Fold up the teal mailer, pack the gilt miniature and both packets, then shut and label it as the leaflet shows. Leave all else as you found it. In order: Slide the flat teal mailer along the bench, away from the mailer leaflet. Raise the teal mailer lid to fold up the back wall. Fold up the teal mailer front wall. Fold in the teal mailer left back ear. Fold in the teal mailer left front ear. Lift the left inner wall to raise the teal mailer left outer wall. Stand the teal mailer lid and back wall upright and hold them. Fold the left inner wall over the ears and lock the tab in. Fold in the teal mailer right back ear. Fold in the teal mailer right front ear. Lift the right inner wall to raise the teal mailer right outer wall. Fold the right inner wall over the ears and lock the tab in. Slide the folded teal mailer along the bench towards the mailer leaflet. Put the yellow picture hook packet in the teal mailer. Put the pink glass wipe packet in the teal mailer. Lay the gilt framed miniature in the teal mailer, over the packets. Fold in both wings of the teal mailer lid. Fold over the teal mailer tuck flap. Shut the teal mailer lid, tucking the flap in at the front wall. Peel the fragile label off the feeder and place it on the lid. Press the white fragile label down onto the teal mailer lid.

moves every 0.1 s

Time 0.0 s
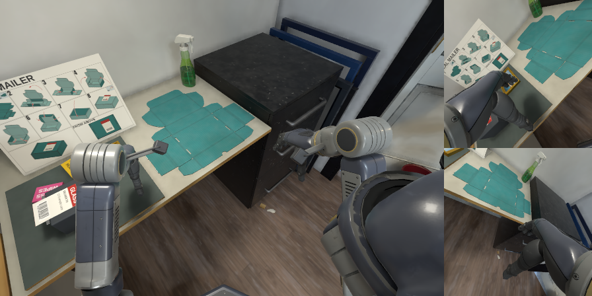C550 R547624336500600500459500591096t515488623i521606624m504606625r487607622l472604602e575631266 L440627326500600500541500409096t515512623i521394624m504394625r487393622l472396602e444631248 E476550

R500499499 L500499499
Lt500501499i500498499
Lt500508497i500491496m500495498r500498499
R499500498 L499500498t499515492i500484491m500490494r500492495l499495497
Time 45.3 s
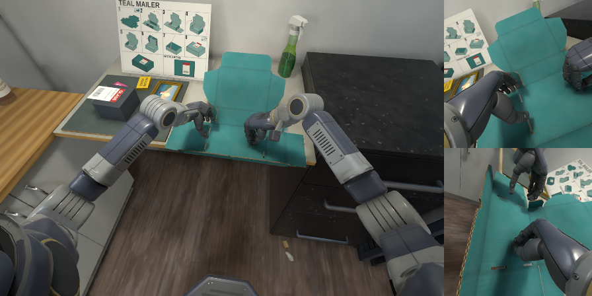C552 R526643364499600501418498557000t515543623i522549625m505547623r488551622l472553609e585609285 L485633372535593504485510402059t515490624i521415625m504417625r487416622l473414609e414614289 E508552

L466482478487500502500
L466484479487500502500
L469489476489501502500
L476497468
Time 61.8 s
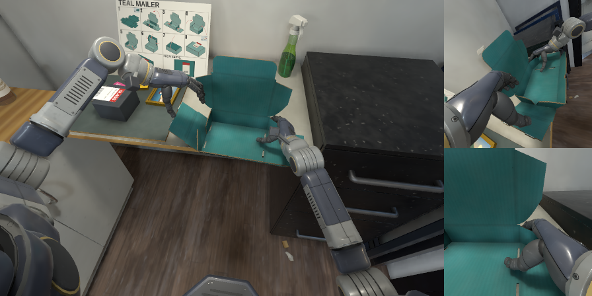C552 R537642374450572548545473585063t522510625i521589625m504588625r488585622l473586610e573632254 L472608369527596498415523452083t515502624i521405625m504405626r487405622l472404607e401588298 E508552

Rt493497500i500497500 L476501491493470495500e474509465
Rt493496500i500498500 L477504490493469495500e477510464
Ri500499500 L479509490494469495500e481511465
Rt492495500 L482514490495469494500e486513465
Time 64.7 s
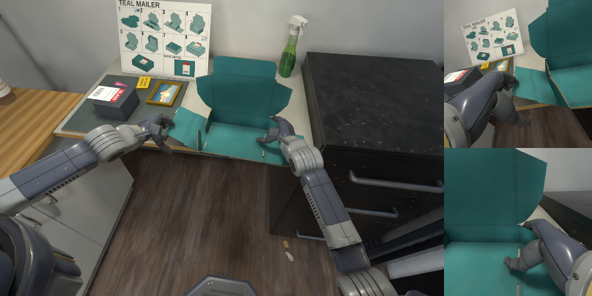C552 R538642374450572549545473585062t523511624i521589625m504587625r488583622l473587610e573632254 L457633359539589523509521403085t515502624i522402625m502403625r487405622l472404607e383590266 E508552

L521511491506497502500e518539492
L527497488511494504500i498505501m503504500e526550486
L530488487513493504500i498505501m504507501e533550486
L527488488514491505500i497506501m504507500e536546487
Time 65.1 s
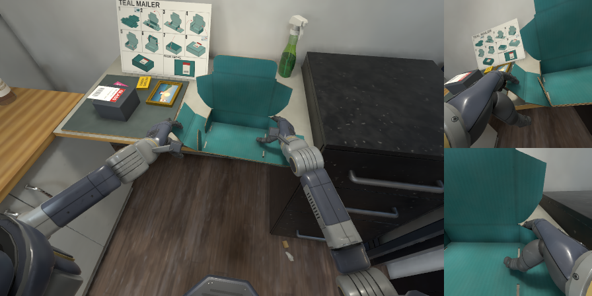C552 R538642374450572549545473585063t523511624i521590625m504587625r488583622l473587610e573632254 L466633356532586539516536408085t515502624i523403625m502402625r487405622l472404607e394610261 E508552

L525492489514490505500m504506500
L525497491513488504500
L525499492512487504500
L525499494511488504500i498501500m502501501
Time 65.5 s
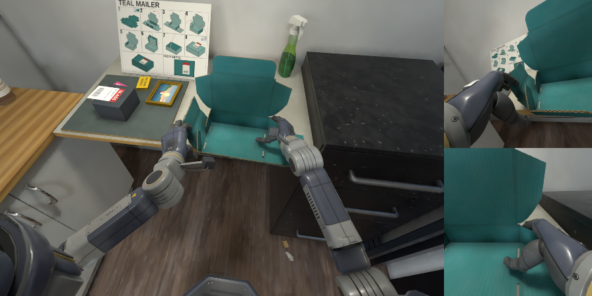C552 R537642374450572549544473585063t524510624i521589625m504587625r488583622l473587610e573632254 L476631353518578560528554421080t515502624i521407626m505407625r487405622l472404607e412626256 E508552

L519496502504492501500m501501501
L513495510496497498500i498500500
L511496512493501498500i499498499m500501500
L513497509494503499500i499497499
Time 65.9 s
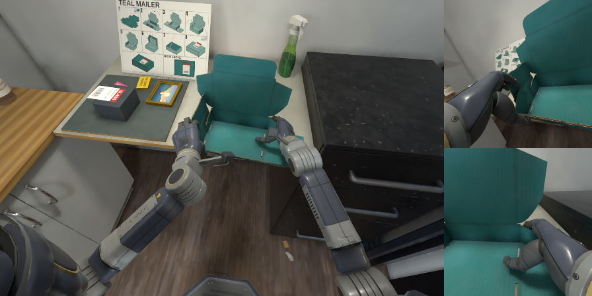C552 R537642374451572549545473585062t525511624i521589625m504587625r488583622l473587610e573632254 L483629355515579560533553422080t515502624i520409626m504406625r487405622l472404607e428633257 E508552

L515498508495505500500i499496499m501501500
L515497508496508501500m502501500
L513498508496510502500t501499501i500495500
L512498506497512502500
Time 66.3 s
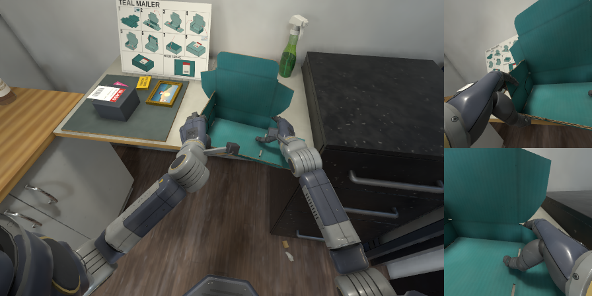C552 R538642374451572550546473585061t526512624i520590625m504587625r488583622l473587610e573632253 L488628359518583552525548416084t515502624i520406626m501402625r487405622l472404607e428631266 E508552

L510498503499509501500t500499500i500496499m504505501
Lm505508501
L507499498i500497499m507509501
Lm508510501
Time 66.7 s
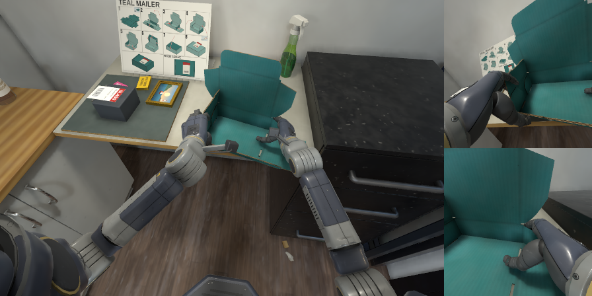C552 R538642374451571550546473584061t526513624i520591625m504587625r488583622l473587610e573632253 L489628360520584551520547414084t515501624i521405625m499400625r487405622l472404607e426630268 E508552

Lm509511501
Lm509512501
Lm509513501
Li499498499m508514501
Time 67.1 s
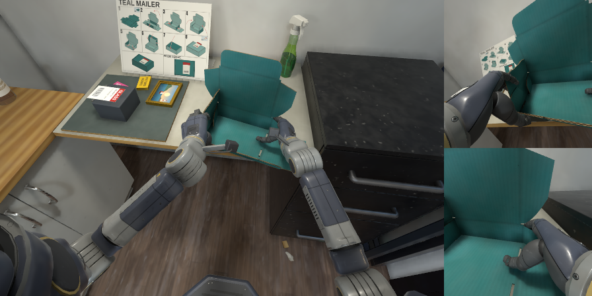C552 R538642374451571550546473584061t526513624i520591625m504587625r488583622l473587610e573632253 L489628360520584551520547414084t515501624i521404625m501400625r487405622l472404607e427630268 E508552

Lm508515501
Li499498499
Lm509516500
Lm509516500
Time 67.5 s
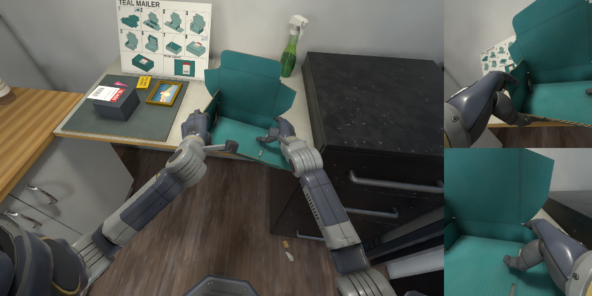C552 R538642374451571550546473584061t526513624i520591625m504587625r488583622l473587610e573632253 L489628360520584551520548414083t515501624i521406625m501401625r487405622l472404607e427630267 E508552

L508500498499504500500m509517500
hold
L509500497i499496499m509518499
L509501494499502499500m509518499
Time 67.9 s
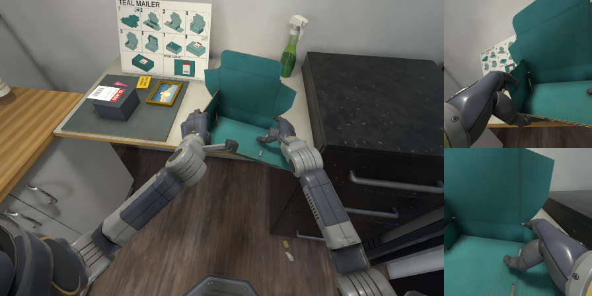C552 R538642374451571550546473584061t526513624i520591625m504587625r488583622l473587610e573632253 L488627360519584551520547414083t515501624i521406625m502402625r487405622l472404607e427630268 E508552

L510501490499500499500m509518499
L510501488500498500500i498496499m509518499
L510500487500498500500m509519499
L510500487499498499500
